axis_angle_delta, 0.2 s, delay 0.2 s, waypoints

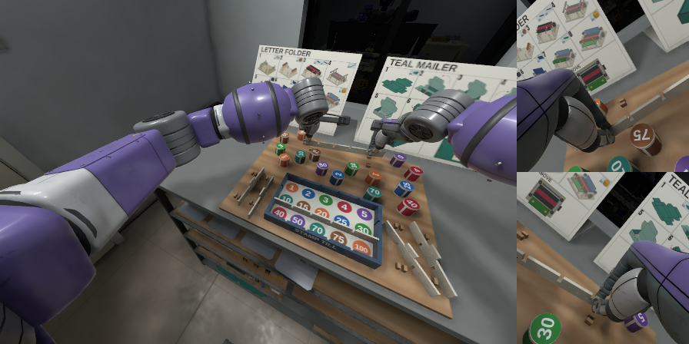R 709 -85 78, 16 2 -99, 98 14 16, 0, tips 15 39 124, 17 53 126, 7 44 65, -10 42 57. L 682 106 78, 17 2 -99, -98 -13 -17, 0, tips 15 -36 125, 17 -50 125, 7 -43 65, -10 -41 57. Base. Camera 178 36 399, 64 32 -70, 45 -89 0

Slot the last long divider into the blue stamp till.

right position: -10.7 -0.1 -0.1; rotation: -0.02 0.27 -0.96 2.1; thumb: 0.1 1.1 -0.3; index: 0.1 -1.1 -0.4; middle: 0.0 0.1 -0.1; ring: 0.0 0.1 -0.1
left position: -9.5 0.2 -0.1; rotation: 0.00 0.29 -0.96 2.1; thumb: 0.1 -1.4 -0.5; index: 0.1 0.7 -0.3; middle: 0.0 -0.2 -0.3; ring: -0.1 -0.1 -0.2
base: 0.0 0.0 0.0
